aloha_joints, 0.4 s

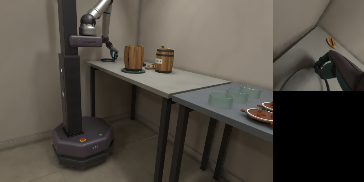R joints -31 52 13 115 60 -36 -28, 437 258 835, 0 0 -100, 100 0 0, 0, tips 15 41 124, 24 51 125, 7 52 124, -10 40 60, -21 40 55. Torso joints 748. Base. Camera -486 -1409 1073, 57 76 -29, 81 -58 6
[-0.538, 0.908, 0.228, 2.012, 1.050, -0.627, -0.488, 0.00, 0.015, 0.041, 0.124, 0.024, 0.051, 0.125, 0.007, 0.052, 0.124, -0.010, 0.040, 0.060, -0.021, 0.040, 0.055, 0.748, 0.000, 0.000, 0.000]

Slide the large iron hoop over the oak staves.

[-0.555, 0.740, 0.213, 2.056, 1.240, -0.553, -0.665, 0.00, 0.021, 0.079, 0.101, 0.018, 0.030, 0.114, 0.004, 0.035, 0.114, -0.010, 0.041, 0.057, -0.021, 0.040, 0.053, 0.748, 0.000, 0.000, 0.000]
